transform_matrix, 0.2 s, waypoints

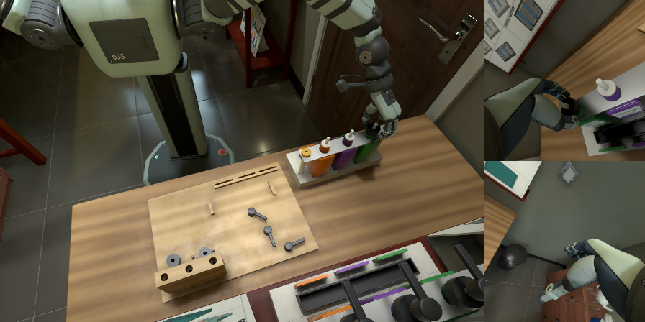R 475 -329 1239, 1 0 -100, 96 -29 1, 81, tips 13 -10 103, 18 89 104, 3 90 105, -11 90 102. L 367 646 947, 0 -1 -100, -84 -54 1, 38, tips 13 -14 104, 20 -65 105, 5 -64 105, -8 -34 55. Base. Camera 813 277 1536, -54 1 -84, 7 100 -3
right matrix: 0.288 0.957 0.007 0.475 0.957 -0.288 0.004 -0.329 0.006 0.005 -1.000 1.239; gripper: 0.081; thumb: 0.013 -0.010 0.103; index: 0.018 0.089 0.104; middle: 0.003 0.090 0.105; ring: -0.011 0.090 0.102
left matrix: 0.535 -0.845 -0.003 0.367 -0.845 -0.535 -0.006 0.646 0.003 0.006 -1.000 0.947; gripper: 0.038; thumb: 0.013 -0.014 0.104; index: 0.020 -0.065 0.105; middle: 0.005 -0.064 0.105; ring: -0.008 -0.034 0.055
base: 0.000 0.000 0.000

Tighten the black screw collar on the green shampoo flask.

right matrix: 0.286 0.958 0.007 0.476 0.958 -0.286 0.006 -0.328 0.008 0.005 -1.000 1.239
left matrix: 0.932 -0.362 -0.007 0.367 -0.362 -0.932 0.006 0.645 -0.009 -0.003 -1.000 0.946; gripper: 0.014; thumb: 0.013 -0.025 0.103; index: 0.019 -0.058 0.104; middle: 0.005 -0.058 0.103; ring: -0.008 -0.034 0.052
